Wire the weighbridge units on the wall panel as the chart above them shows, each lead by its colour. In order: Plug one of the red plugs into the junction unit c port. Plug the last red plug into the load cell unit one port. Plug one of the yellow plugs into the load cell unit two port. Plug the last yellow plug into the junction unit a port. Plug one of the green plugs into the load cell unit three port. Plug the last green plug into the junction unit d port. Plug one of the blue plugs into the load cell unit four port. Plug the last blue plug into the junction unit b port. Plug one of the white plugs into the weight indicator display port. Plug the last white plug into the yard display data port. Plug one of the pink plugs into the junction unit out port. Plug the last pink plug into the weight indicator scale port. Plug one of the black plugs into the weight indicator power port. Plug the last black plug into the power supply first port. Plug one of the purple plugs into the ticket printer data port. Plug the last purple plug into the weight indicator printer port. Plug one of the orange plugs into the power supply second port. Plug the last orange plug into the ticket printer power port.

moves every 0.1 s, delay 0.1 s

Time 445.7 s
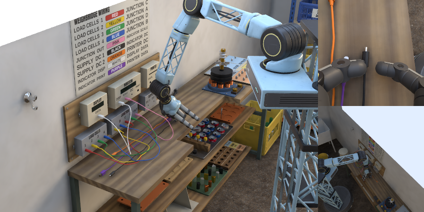C527 R526810810534584543580498440013t500481658i530622659m500517660r470623659e548647784

R494512504
R497511501
R500510499
R501509499t500496503
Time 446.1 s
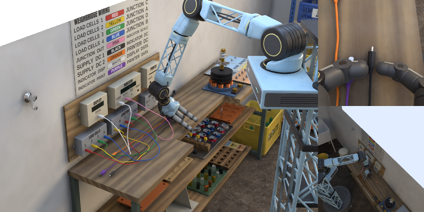C527 R524813812533584544580500440010t500484655i530622659m500517660r470623659e547650784

Rt500496504
Rt500495505
Rt500494506
R501507498t500493507
R501504498
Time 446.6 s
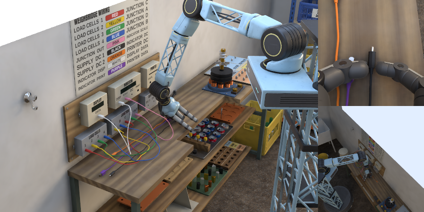C527 R524813812532584544580501440010t500484655i530622659m500517660r470622659e547649784

R500504499t500492507
R500504500
Rt500493506
Rt500493505
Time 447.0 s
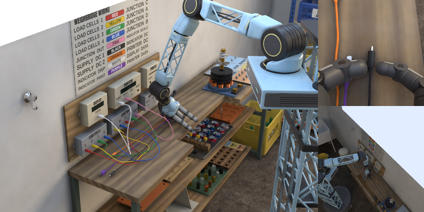C527 R524812812533584544580500440012t500482658i530622659m500517660r470622659e547649784

hold
Rt500499502i500502498m500498500r500502498
Rt500505500m500495500
Rm500495500
Rt500505500i500503497m500495500
Rm500495500
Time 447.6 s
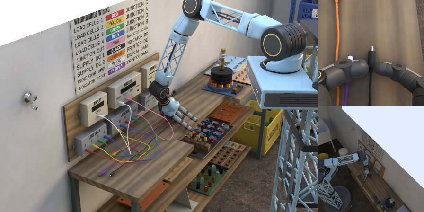C527 R524812812533584544580500440005t500485658i530621660m500513660r470622660e547649784

Rt500503500m500495500
Rt500503500m500496500
Rt500501500m500499500
Rt500501499i500503498m500497498r500502498
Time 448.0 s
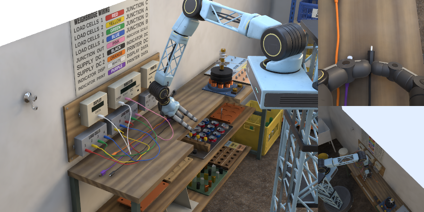C527 R524813812533584544580500440000t500488657i530621660m500509660r470621660e547649784

Rt500503498i500499500m500493496r500499501
Ri500493506r500493506
Rt500501500m500497499r500492506
Ri500492506r500495504
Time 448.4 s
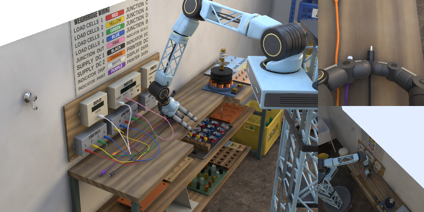C527 R524813812533584543580500440000t500489657i530620661m500507659r470619662e547649784

Ri500498502m500498499r500499500
Rt500501500r500499500
Rt500501500i500505496m500498499r500500499
Rt500500501i500505496r500497502
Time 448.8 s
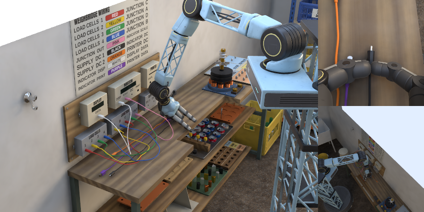C527 R524813812533584543580500440000t500488657i530612668m500508659r470613666e547649784

R500496498499499498500t500499500m500499499r500497502
R500484497500498497500t500499500i500505496
R496475495502496493500t500499500m500500499r500501500
R492472490504493488500i500505496m500501500r500508495
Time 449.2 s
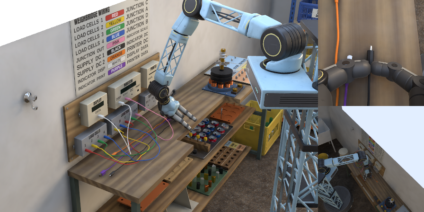C527 R524810811534583544581498441000t500487657i530613667m500508660r470611668e547647784

R488485490504492487500t500496501i500512490m500506501r500512490
R485501497504493489500t500493501m500510501r500510492
R487514504503496493500t500491500m500511500r500507494
R489519507t500493500
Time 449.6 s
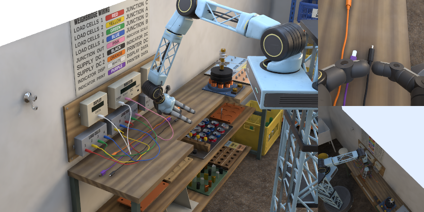C527 R520804809541576551585488449005t500484658i530620661m500513660r470621660e539647777

R493514506m500504500r500501499
R497507503
Rr500502498
hold
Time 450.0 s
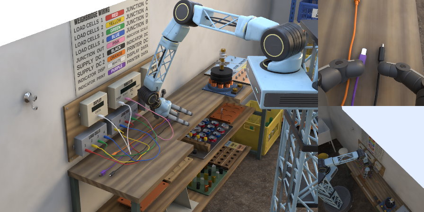C527 R517809811543574553585487450019t500478657i530623658m500520660r470623659e536654775

hold
R496503501500502500500t500499500m500501500
R491507502500505501500
R489510503500506501500
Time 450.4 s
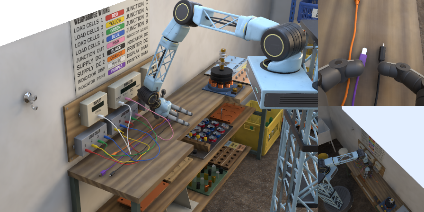C527 R517809811542574553586487450020t500477658i530623658m500520660r470623659e536655775

R492510503500505501500r500503497
R497510501500502500500
R499509500
R500506500
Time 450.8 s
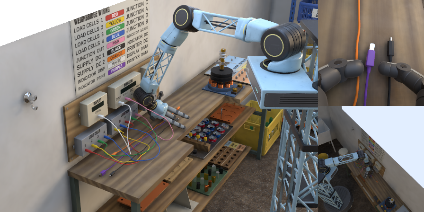C527 R513814812546574549582487444021t500477657i530623658m500521660r470623659e536661774

Rt500499501
Rt500498502
Rt500498503
hold
hold
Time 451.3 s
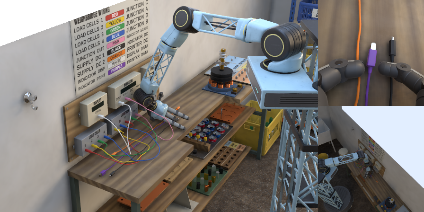C527 R513814812545574550582488444020t500478656i530623658m500521660r470622659e536662774

R500502499t500497503
hold
Rt500496504
hold
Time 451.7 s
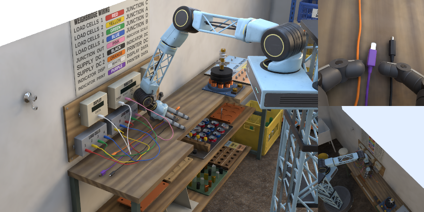C527 R513814812545574550582488444020t500478657i530623658m500521660r470622659e536662774

hold
Rr500502498
Rt500502501m500496500
Rt500504500m500495500
Rm500495500
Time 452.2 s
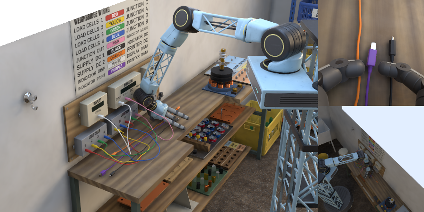C527 R513814812545574550582488444017t500479658i530623658m500520660r470622660e536661774

Rt500503500m500495500
Rt500498500m500495500
Rm500495500
Rm500495500
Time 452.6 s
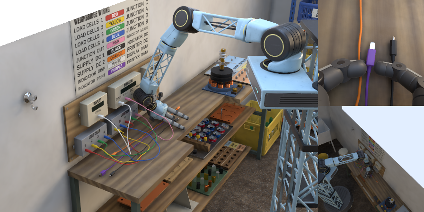C527 R513814812545574550582488444010t500481657i530623658m500514660r470621660e536662774

Rt500500501m500499500
Rt500505499i500499501m500493496r500501499
R501502499t500510496i500496504m500486491r500497502
Rt500512495i500492507m500482489r500494505
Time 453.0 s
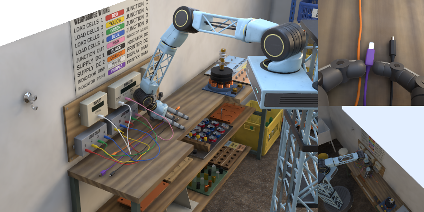C527 R513814812545574550582488444007t500480657i530623659m500511660r470621661e536662774

Rt500512495i500491507r500492506
Ri500492506r500493505
Rt500513494i500492506m500482489r500493505
Ri500492505r500494504
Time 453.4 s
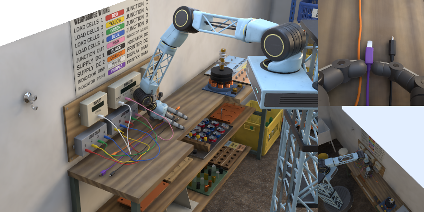C527 R513814812546574549582487444006t500481658i530613666m500510660r470614666e536662774

Ri500493505r500495504
Rt500513493i500497502
Ri500497502m500481488
R501503500i500501499
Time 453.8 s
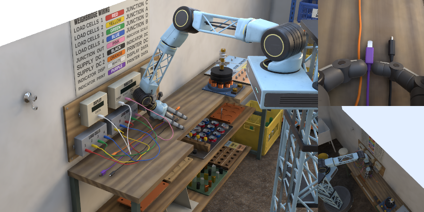C527 R513814812546574549582486444005t500482658i530607671m500511660r470612667e536662774

R501502500
R501501500
hold
R502500500
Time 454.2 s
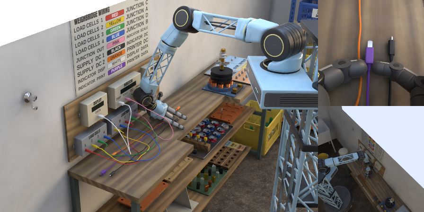C527 R513814812546574549582486444005t500482658i530603673m500511660r470612667e536662774

R504498498
R509493496
R514489496
R520486506501498502500
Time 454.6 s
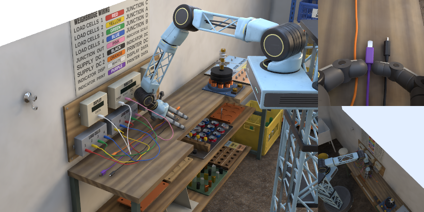C527 R515812811546574549582487444005t500482658i530603673m500511660r470608670e536660775

R524487518500497502500t500509495i500504497m500486492r500499500e517478515
R524490532500495502500t500508496m500487493e522483519
R522497538500495502500t500506497m500490495e522490518
R517505535500496502500e516499513
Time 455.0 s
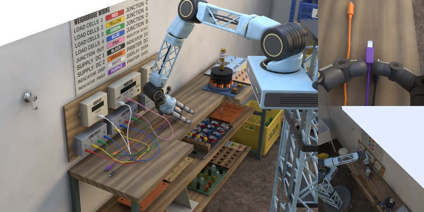C527 R524808820541575552585489448005t500482658i530602674m500511660r470602674e542651780

R512513526500497502500r500506496
R506519513t500508496m500488494
R503519504t500509495m500487492
R500513499t500510495m500485491
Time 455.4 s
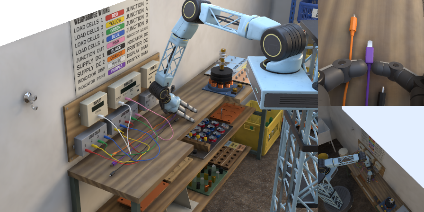C527 R528812829538576553587490451005t500482658i530601674m500510661r470606672e547654784

R501511498501500502500t500511493m500483489
Rt500512493m500481488
Rt500513492m500480487
Rt500512493i500506497m500481488r500501500
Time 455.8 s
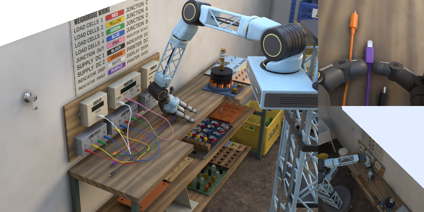C527 R528814829540576551587486452005t500482659i530601674m500511661r470609670e547656784

Rt500506497i500503498m500491495r500502499
Rt500499500i500499500m500499500r500499500
R501504499i500496502m500501500r500496503
Ri500495503
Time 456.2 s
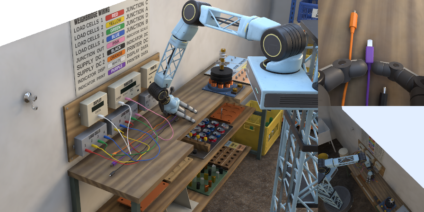C527 R528814829540576551587487452005t500482658i530602673m500511661r470614666e547657784

Rt500498500i500497502m500502500
Ri500500501m500503500r500498501
Rt500494500i500507496m500507500
Rt500490499i500513492m500510499r500506496
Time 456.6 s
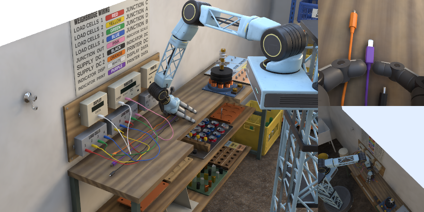C527 R528814829540576551587487452009t500480658i530601675m500513661r470614666e547656784

Ri500518488r500505496
Ri500513491r500515487
Rt500497500m500502500r500509492
Rt500499501i500509492r500507493
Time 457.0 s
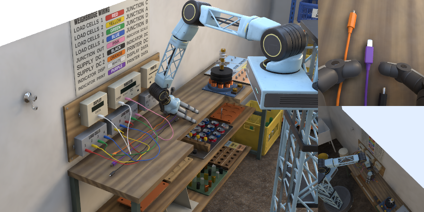C527 R529815829539576552587489451025t500473656i530616664m500522660r470622659e547657784

Rt500500502r500501499
hold
Rt500501502i500503497r500499501
Rt500501502
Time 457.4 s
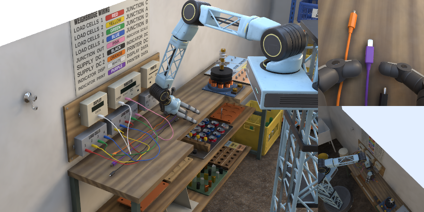C527 R528815829537576553587491451024t500474657i530624657m500522660r470626656e546656784

Rt500501502
R501500499t500501502
R501491498t500501502
R501482494499501500500t500502501m500498500
R501475481497503501500t500502499m500498499
